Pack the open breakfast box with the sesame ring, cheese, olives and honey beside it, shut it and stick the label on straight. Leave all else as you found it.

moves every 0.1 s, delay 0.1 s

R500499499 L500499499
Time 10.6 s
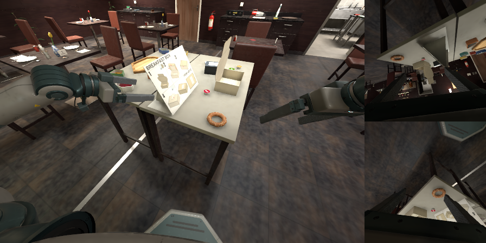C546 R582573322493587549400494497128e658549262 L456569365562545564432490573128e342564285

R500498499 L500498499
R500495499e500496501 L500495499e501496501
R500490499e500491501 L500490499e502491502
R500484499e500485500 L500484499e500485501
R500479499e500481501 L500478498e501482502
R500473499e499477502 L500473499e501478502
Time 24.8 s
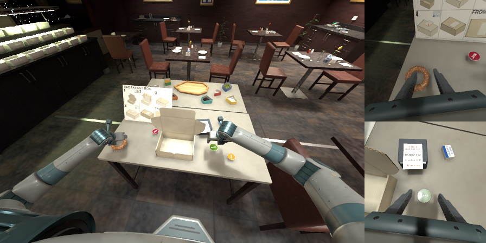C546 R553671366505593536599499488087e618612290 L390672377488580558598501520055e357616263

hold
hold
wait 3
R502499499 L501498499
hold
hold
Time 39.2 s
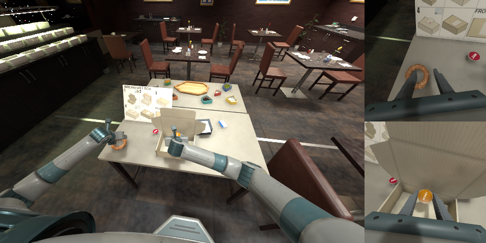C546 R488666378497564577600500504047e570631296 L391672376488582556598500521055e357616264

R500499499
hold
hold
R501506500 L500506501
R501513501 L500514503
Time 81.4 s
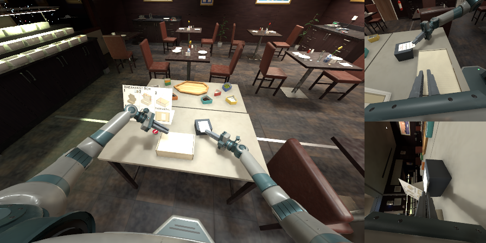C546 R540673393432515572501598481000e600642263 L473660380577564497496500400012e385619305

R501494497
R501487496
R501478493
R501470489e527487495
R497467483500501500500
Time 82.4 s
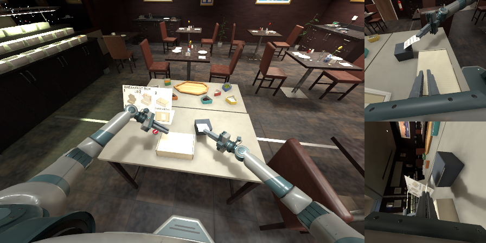C546 R531659381436515575501598481000e620631260 L473660380577564497496500400012e385619305

R468495475501503501500e516473527
R462494475500503500500e506479529
R452493473500503500500
R444494471499504500500
R441497471499505499500
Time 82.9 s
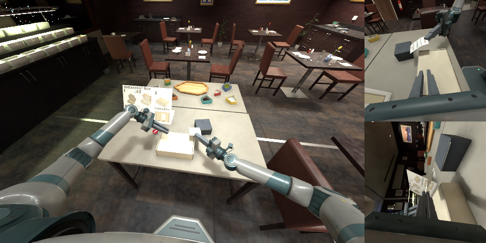C546 R516657371439514578499598482000e624623269 L473660380577564497496500400012e385619305

R443502472499506499500
R447507474500507499500
R456509478500507500500
R466509482500506500500
R480506489
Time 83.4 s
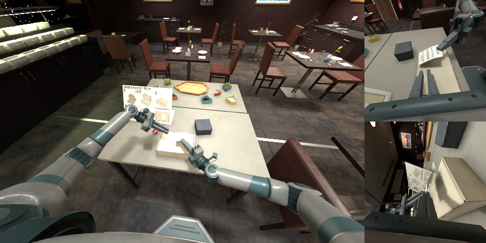C546 R495659361447515583498598481000e610631275 L473660380577564497496500400012e385619305

hold
hold
hold
hold
hold
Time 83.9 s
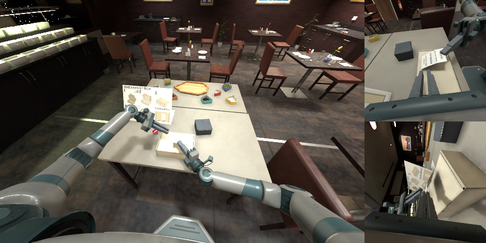C546 R491660359449515584498598481000e604634274 L473660380577564497496500400012e385619305

R500504498
R500509497 L502499498
R499514496 L509501497
R499514494 L518503496
R500515493 L529506494501500500500
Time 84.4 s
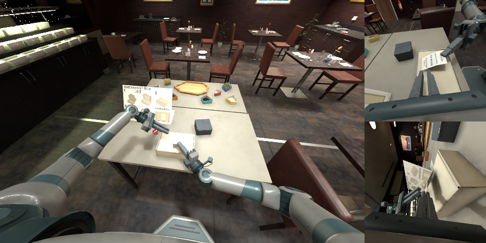C546 R491663359449515584498598481000e604636273 L474660380577564497496500400012e386619305

R500514493 L537509493
R500513494 L542511492
R500511495 L542513493
R500507496 L536517494
L528521495
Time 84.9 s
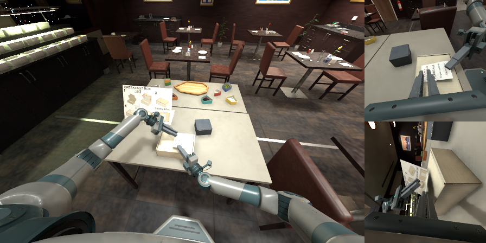C546 R490669357449515584498598481000e602638269 L489664377577564497496500400012e393623306

L518522496
L510519498
L504513498
R500499499500500500510
R500498499500500500509
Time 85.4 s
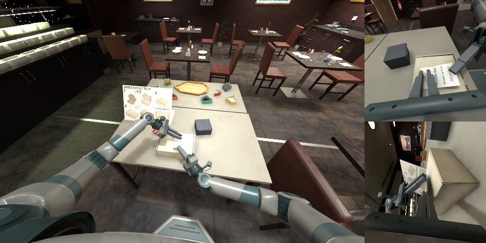C546 R490670356449515584498598481005e602639269 L495671377577564497496501400012e399627306

R500497499500500500505
R500496500
R501496500
hold
R501497498
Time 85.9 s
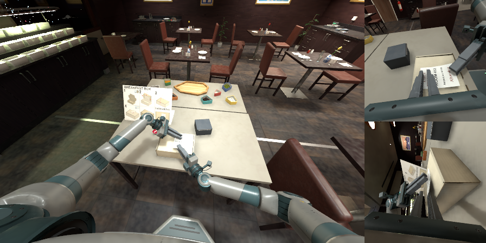C546 R490669357449515584498598481015e602639269 L495671377577563498496501400012e399627306

R504497492
R508496485
R514496477e516498487
R518494472501501500510e521496483 L500503498
R522489468 L499498496
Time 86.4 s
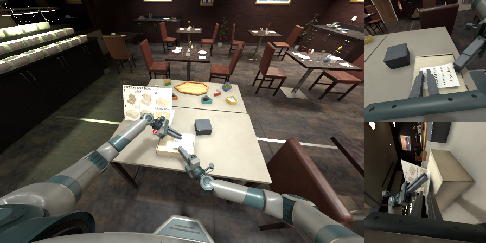C546 R493667352449515584498598481016e605638267 L495671377577563498496501400012e399627306

R526483466500500501523 L499492494
R531473465 L498488486
R536465465500500500521 L498487479
R537461467501500500500 L497495475
R536462470501500500509 L497504477
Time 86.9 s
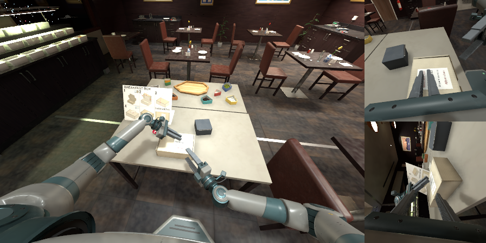C546 R505659338449516585497598480071e618634258 L495669372577564497496501400012e396627304

R529468476 L498511484
R522476482 L498513491
R513486489 L500510496
hold
hold
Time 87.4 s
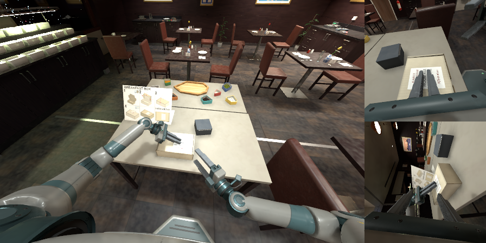C546 R515648330449515585498598481080e631625252 L494672368577564498496501400012e393629300

L499503498
R499499500 L499497497
L498491494
L498487486
L497487479
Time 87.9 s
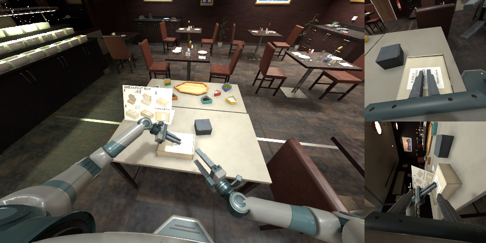C546 R516648330449515585497598481080e631625251 L494670366577564497496501400012e392629299

L497495475
L496505477
L498511484
L499514491
L500510496
